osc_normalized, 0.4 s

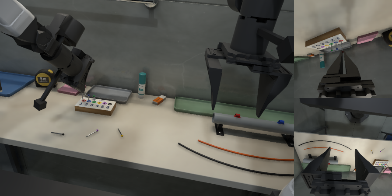R 283 -260 200, -1 2 -100, 0 100 2, 75. L 499 145 62, 73 -10 -67, 24 96 12, 4. Camera -55 -148 382, 86 12 -49, 18 -98 7

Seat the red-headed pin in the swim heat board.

[0.000, 0.000, 0.000, 0.000, 0.000, 0.000, -1.00, 0.013, -0.005, -0.042, -0.002, -0.006, 0.000, 1.00]
